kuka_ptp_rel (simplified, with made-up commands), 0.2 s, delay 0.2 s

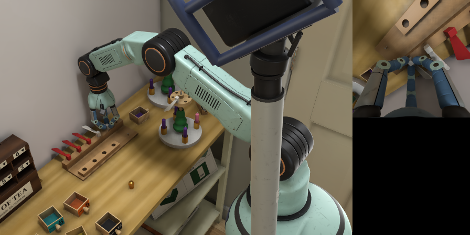R joints 5 56 60 0 61 -21, 607 -56 834, -10 0 -100, 96 27 -9, 11, tips 0 -14 147, 11 6 147, -12 7 147. Torso joints 271. Base. Camera -197 725 1815, 41 -63 -65, -83 -55 1

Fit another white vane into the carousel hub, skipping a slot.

PTP_REL {A1 0.00, A2 -0.60, A3 0.25, A4 0.00, A5 0.33, A6 0.00}
GRIP(0.0)
SET_index({index_x 1.0, index_y 0.0, index_z 0.9})
